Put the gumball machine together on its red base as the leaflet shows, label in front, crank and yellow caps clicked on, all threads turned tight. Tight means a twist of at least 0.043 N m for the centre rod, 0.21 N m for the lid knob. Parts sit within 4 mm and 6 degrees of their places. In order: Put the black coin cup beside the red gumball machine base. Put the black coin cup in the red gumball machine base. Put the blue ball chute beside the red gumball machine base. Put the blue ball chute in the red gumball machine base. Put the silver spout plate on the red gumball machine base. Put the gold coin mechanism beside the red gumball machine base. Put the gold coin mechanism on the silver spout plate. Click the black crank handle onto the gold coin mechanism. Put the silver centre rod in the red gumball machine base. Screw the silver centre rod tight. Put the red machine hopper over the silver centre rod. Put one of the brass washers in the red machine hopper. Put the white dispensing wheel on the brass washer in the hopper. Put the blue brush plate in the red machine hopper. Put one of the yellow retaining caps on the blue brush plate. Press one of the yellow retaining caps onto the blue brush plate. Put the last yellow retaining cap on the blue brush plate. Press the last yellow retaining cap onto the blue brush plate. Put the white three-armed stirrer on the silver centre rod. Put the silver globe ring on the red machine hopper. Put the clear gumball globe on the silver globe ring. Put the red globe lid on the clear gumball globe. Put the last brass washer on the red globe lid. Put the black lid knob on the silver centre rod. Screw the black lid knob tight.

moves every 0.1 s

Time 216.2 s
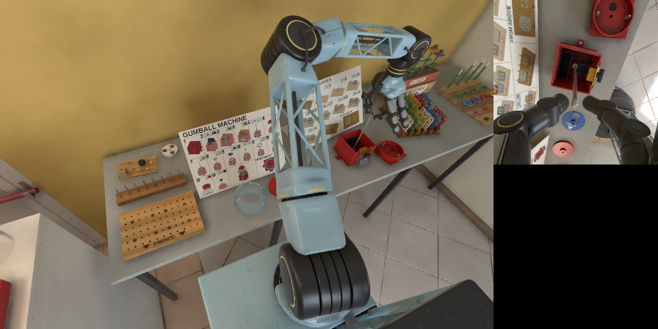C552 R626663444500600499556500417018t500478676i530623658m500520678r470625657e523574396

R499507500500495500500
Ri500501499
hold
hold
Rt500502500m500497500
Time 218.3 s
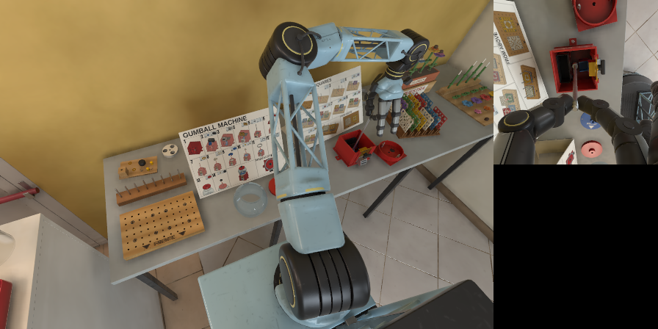C552 R626664444500600499520500402001t500486675i530606671m500510677r470606671e522578398

R502499500500522500500i500495503m500476488r500496502
R502499500500522499500r500498501e497508503
R502499499500522499500i500497501
R502499499500522500500i500499501r500497501
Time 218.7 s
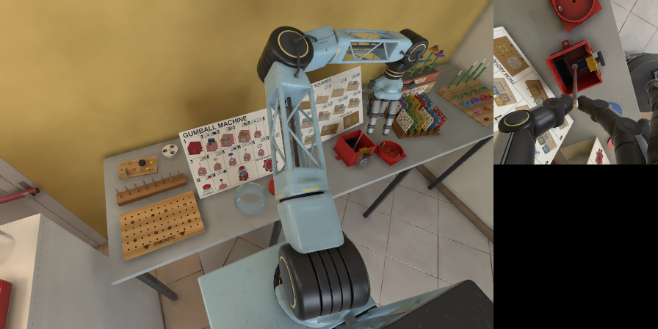C552 R626664444500600500489500401000t500486675i530602673m500509677r470604672e521581398

R503499499500522500500i500498501e500507502
R503499499500519500500
Ri500501499r500495502
R504499498i500500499r500495502
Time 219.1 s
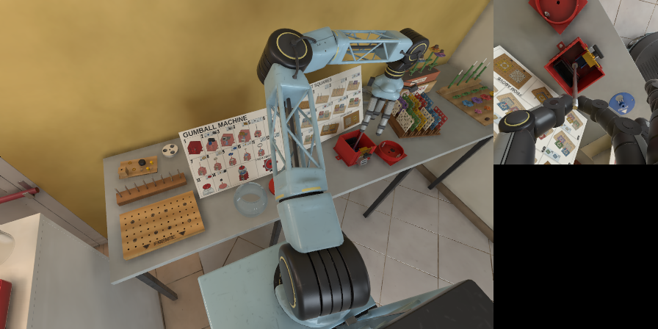C552 R625664444499600500469500405000t500486675i530601674m500509677r470598675e520582399

Ri500499500r500495502
Ri500497501
Rt500508496i500499501m500487494r500499500
Rt500501500i500501500m500499500r500502499
R504498498t500499500i500502499m500501500
hold
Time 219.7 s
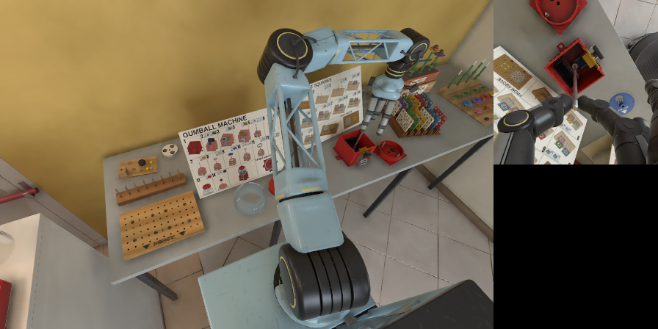C552 R626664444500600500469500405005t500484676i530600674m500512678r470597675e520582399

R502496498t500500499m500500499
R501490499t500500499
R499481500t500497499m500503499
R499471500t500492500i500512493m500510500r500513493e499489496
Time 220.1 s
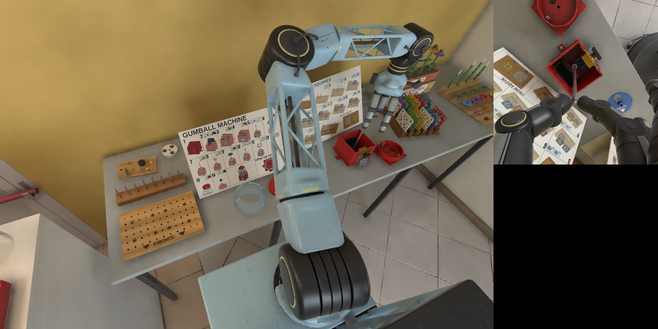C552 R626658444500600500469500405008t500482675i530601673m500513677r470597675e521580398

R499472500t500489500i500516490m500512500r500517490
R499484500t500493501i500516489m500508501r500516490
Rt500498501i500512490r500514490
Rt500501500i500509493r500510493
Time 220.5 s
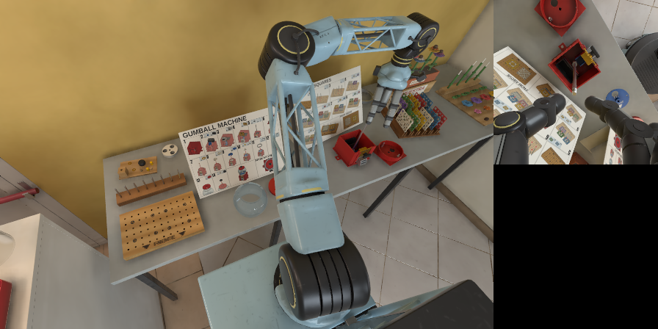C552 R626653444500600500469500405026t500474676i530620661m500523678r470617663e520578397

R501500500i500506495r500508494
R504501499t500497500m500504500r500505496
R511502497501501501500t500493500i500501499m500507500r500503497
R516503496t500490500m500510500
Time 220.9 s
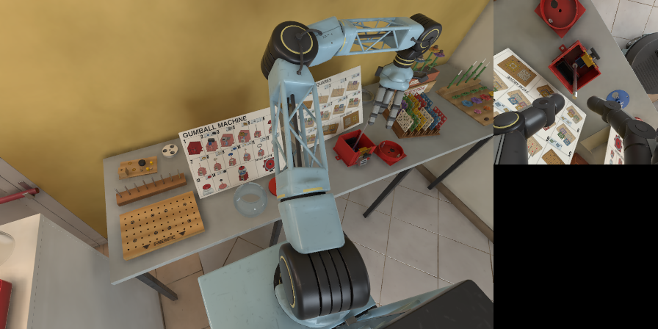C552 R629653443499600500468500405033t500471676i530624657m500527678r470624658e523578397

R519503496501501502500t500488500m500511500
R518506497501501502500t500488500m500512500
R521511496503502504500t500488500m500512500e525504502
R523516496503502505500t500488500m500512500e529508503
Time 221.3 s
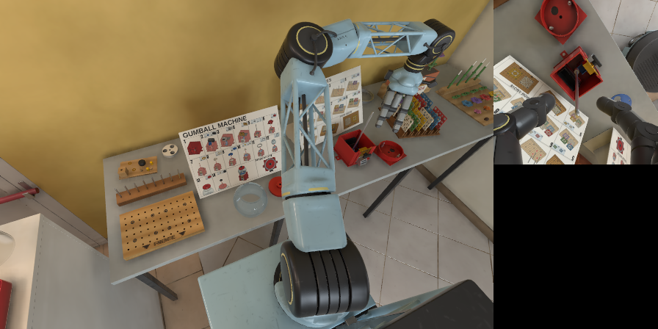C552 R637657442495600503466501406060t500458676i530624657m500541678r470624657e531578398

R525517496503502506500t500487500m500511500
R523519497504502506500t500487500m500511500
R521522497504503506500t500487500m500512500
R520525499504503506500t500487500m500512500
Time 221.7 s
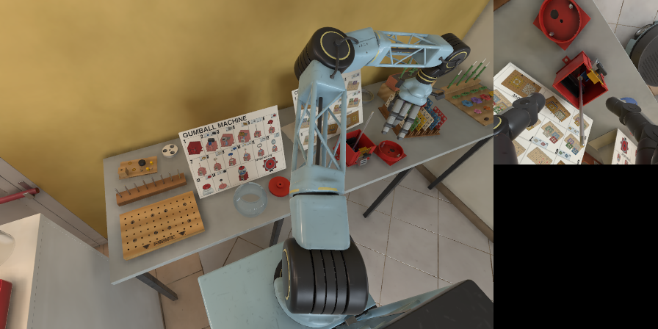C552 R646665441486599507463502407089t500443676i530624657m500555678r470624657e545581399

R520526499503503506500t500488500m500512500e530514500
R520525499504503506500t500488500m500511500e531516500
R519526499504503506500t500488500m500511500
R519525500504503506500t500489500m500509500
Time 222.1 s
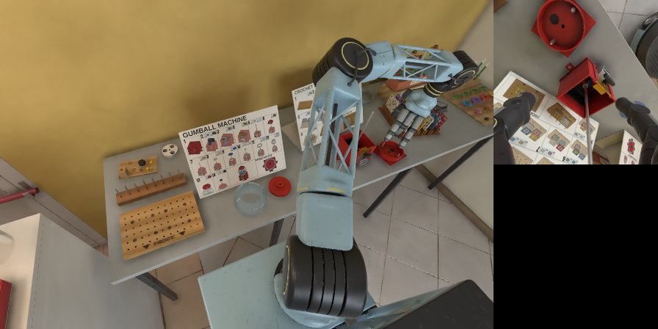C552 R654676441478597512459502409116t500430676i530624657m500569678r470624657e558588398

R519526499503502506500
R519526499503502506500
R520526499504503506500
R520526500504503506500e534522494
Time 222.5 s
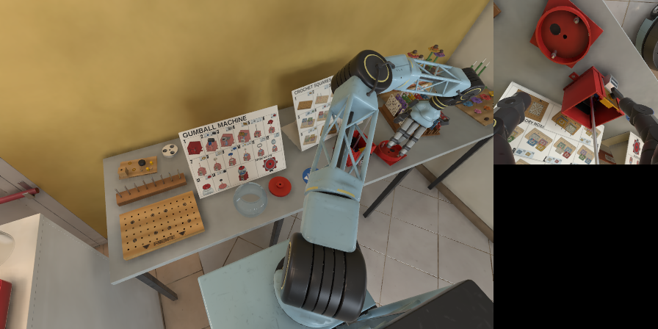C552 R662687441470594517456502410125t500425676i530624657m500573678r470624657e573594396

R520526499503503507500
R518525500503502506500
R517523500504502506500
R516521501503502505500
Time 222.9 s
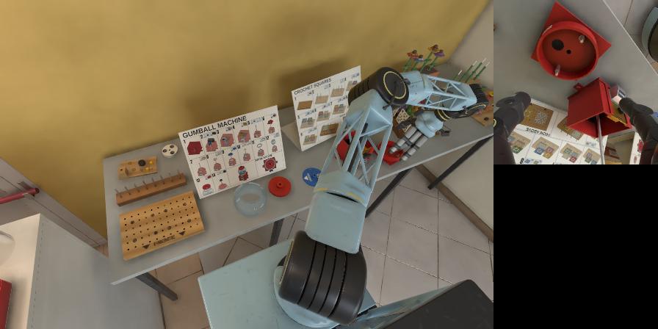C552 R669697441462590521453501412125t500424676i530624657m500573678r470624657e587603392

R516521501503503505500
R515520501503503505500
R513517500503502504500
R511515500502501504500
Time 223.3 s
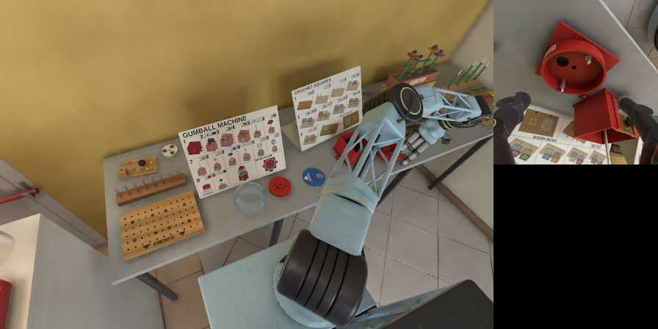C552 R675705441457587525451501413125t500424676i530624657m500573678r470624657e599611387

R510514501502501504500e518521489
R508512500e514516492
R504507500501501501500e506507496
R501501500
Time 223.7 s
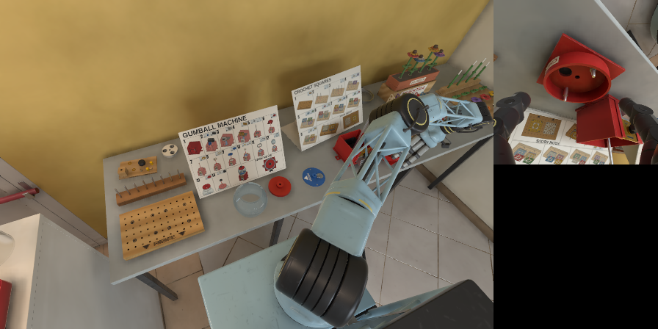C552 R677709442454585527450500414125t500424676i530624657m500573678r470624657e605618383

hold
hold
R496509501500499500500
R492519502500498500500
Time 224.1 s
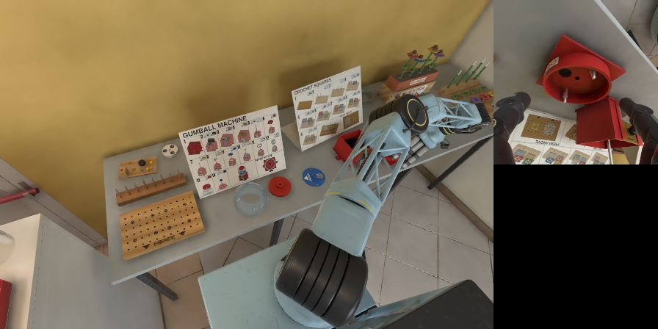C552 R676711442454585526451500413125t500424676i530624657m500573678r470624657e605618383

R491524503
R493521503
R495516502
R497513501
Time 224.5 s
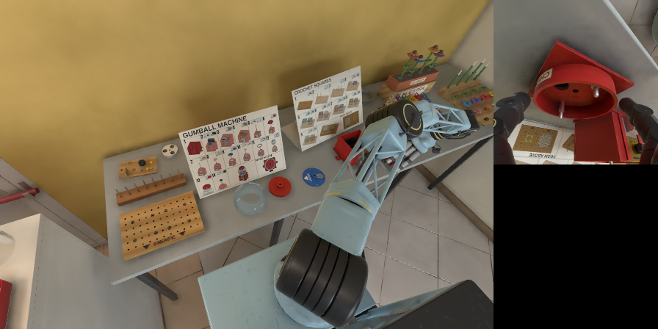C552 R674720443454585526451500413125t500424676i530624657m500573678r470624657e604623384

R499506501
hold
hold
hold
Rt500503500m500499500
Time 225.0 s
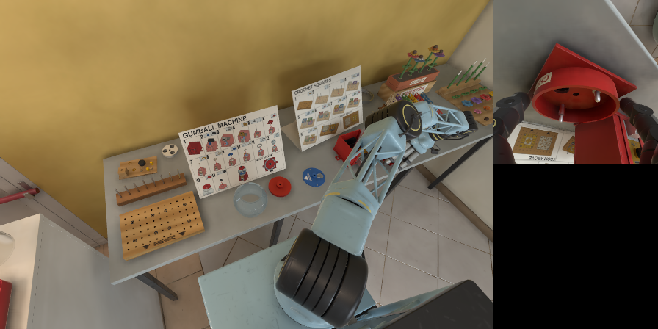C552 R674721443454585526451500413122t500426676i530624657m500572678r470624657e604624384

Rt500506500m500496500
hold
Rm500496500
Rm500496500
Rm500496500
Rt500502500m500496500
Rt500503500m500496500
Rt500504500m500501500
Rm500501500
Rt500499500m500499500
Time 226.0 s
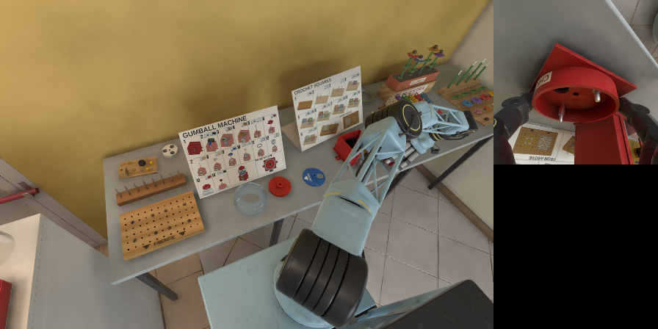C552 R674721443454585526451500413111t500432676i530624657m500566678r470624657e604623384

Rt500504500i500498502m500490500r500498502
Rt500509500i500493506m500483500r500495504
Rt500512500m500480500r500493506
Ri500492506r500492506
Rt500513501i500492506m500479500r500492506
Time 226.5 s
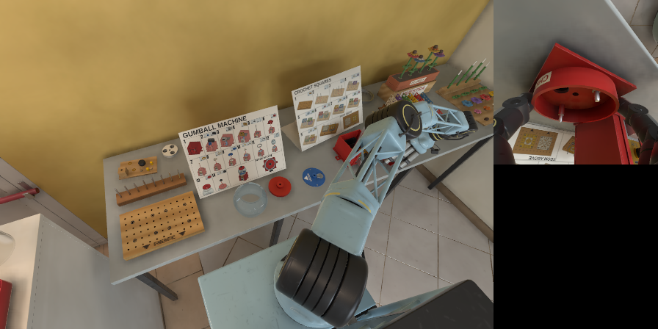C552 R674721443454585526451500413107t500433676i530617663m500563678r470618662e604624384

Ri500492506r500492506
Ri500492505r500492505
Ri500492505r500492505
R500498500i500492505r500492505
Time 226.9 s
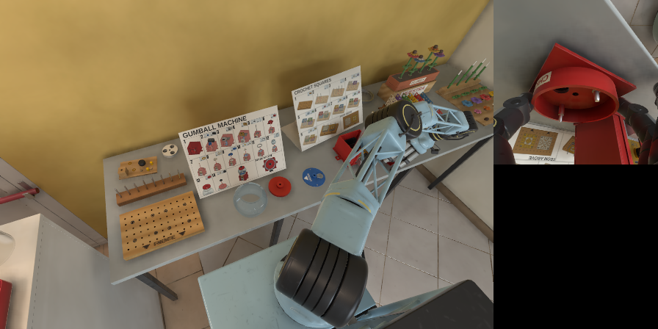C552 R674721443454585526451500413107t500433676i530607670m500563678r470608669e604623384

R501486499i500492505r500492505e496492501
R502471497501502500500i500493504r500492504e493482504
R499458492503507500500r500491504e483462508
R495454487505511500500e474450510
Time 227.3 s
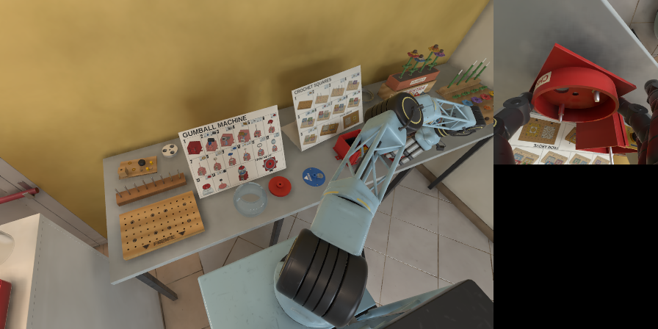C552 R674711442455584530447502415107t500433676i530599675m500563678r470598674e601616386

R489453483506513500500e469447511
R484452478506512500500i500498501e466446508
R480451474506511501500e468447504
R477450471506508501500
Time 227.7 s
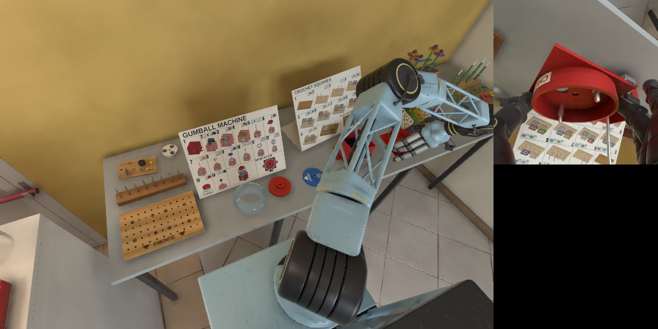C552 R668691434462581546433510427107t500433676i530598675m500563678r470595676e587593389

R476450470506505501500
R476449471505502500500e474451492
R476449470504500499500e474456491
R475449470504497498500e474458489
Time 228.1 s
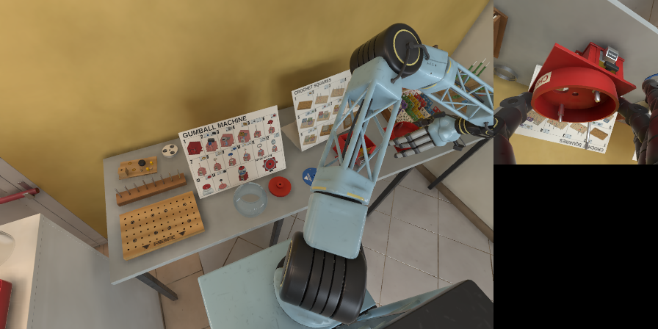C552 R659671422466577555429517432107t500433676i530597676m500563678r470595676e575572386

R475449470503494496500e474458486
R476448470502492494500e473459485
R476449470501490492500e470461484
R475450470501488490500e467462482
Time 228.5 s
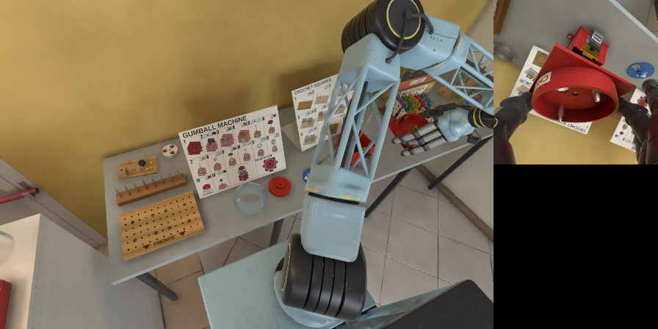C552 R649650409468577555437526427107t500433676i530597676m500563678r470595676e563555380

R476452471500487489500e465464481
R477454474499488490500e465467481
R482465480498491492500
R491482490
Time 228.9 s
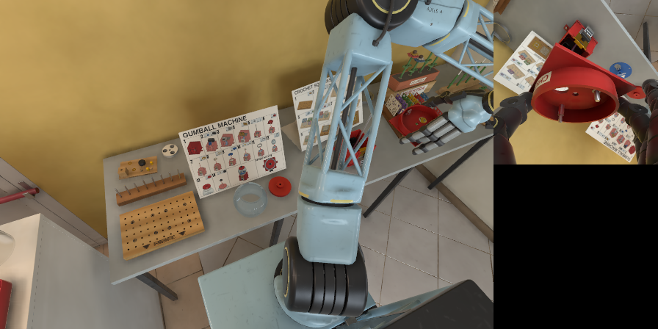C552 R639632399472582551453534419107t500433676i530597676m500563678r470595676e549541373

R499495497499497499500
R502500501
hold
Re501496496
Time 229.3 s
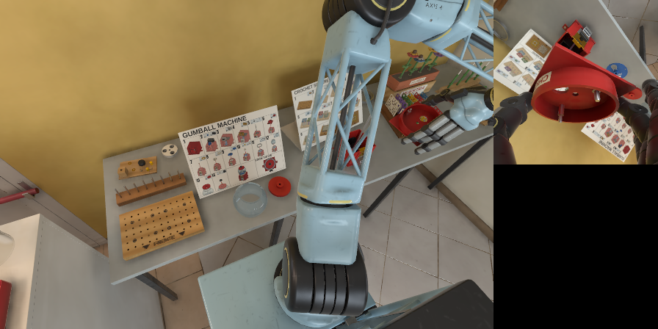C552 R639631398472582549455534417107t500433676i530597676m500563678r470595676e548540372

Re503487487
Re506480479
R500498499e507478475
Re507478474
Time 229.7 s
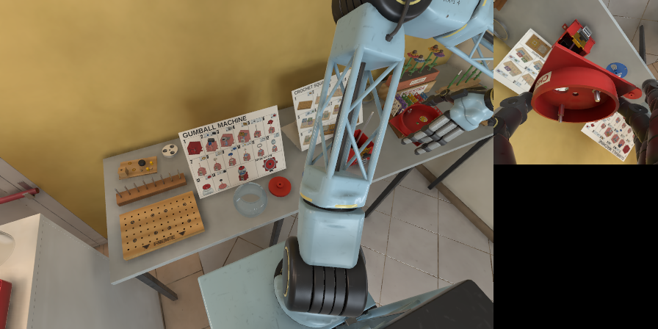C552 R639631398471582549455534417107t500433676i530597676m500563678r470595676e550533365

Re507480474
Re508481475
Re508483475
Re508484476
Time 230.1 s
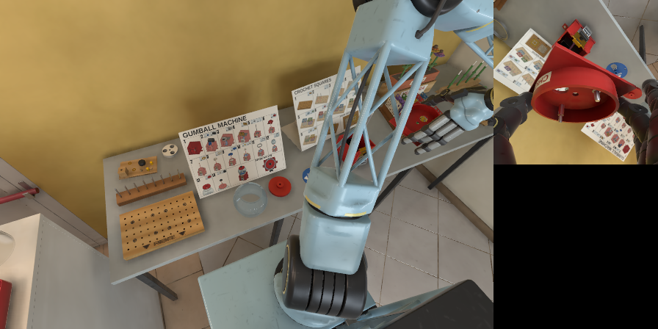C552 R639631398471582549455534417107t500433676i530597676m500563678r470595676e554526355

Re508486476
R500498500e509486477
Re509487477
Re509489478
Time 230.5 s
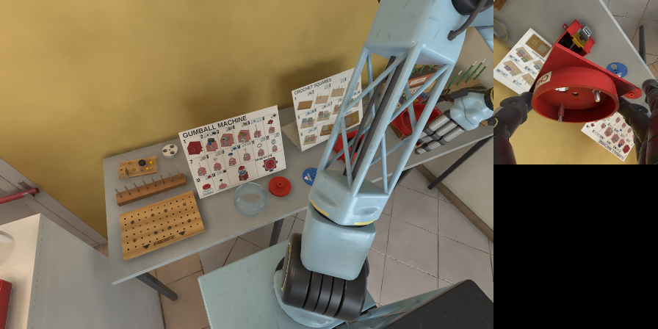C552 R639631398471582549455534417107t500433676i530597676m500563678r470595676e558521345

Re508490479
Re508491480
Re509491480
Re509493481
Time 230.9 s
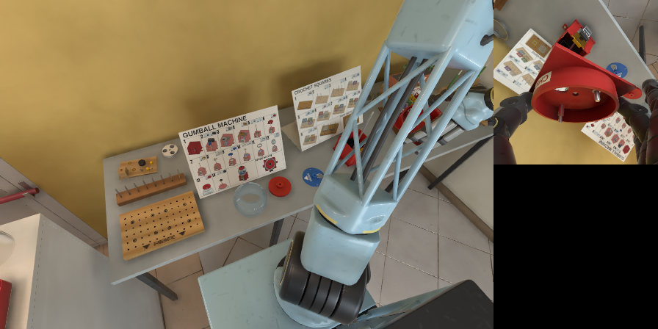C552 R639631398471582549455534417107t500433676i530597676m500563678r470595676e562517337

Re508493481
Re508494482
Re508494483
Re507495484
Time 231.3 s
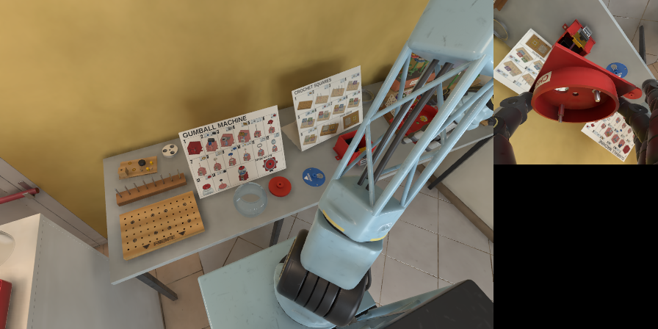C552 R639631398471582549455534417107t500433676i530597676m500563678r470595676e565515330

R500499500
hold
hold
R499499500
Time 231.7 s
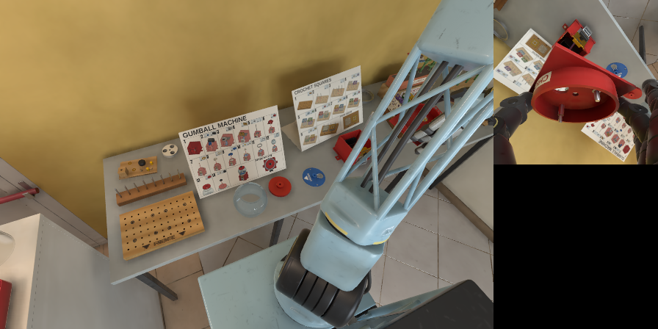C552 R639631398471582549455534417107t500433676i530597676m500563678r470595676e566514328

hold
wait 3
R500499500500498500500
R499500500499496499500
R498500501499494499500
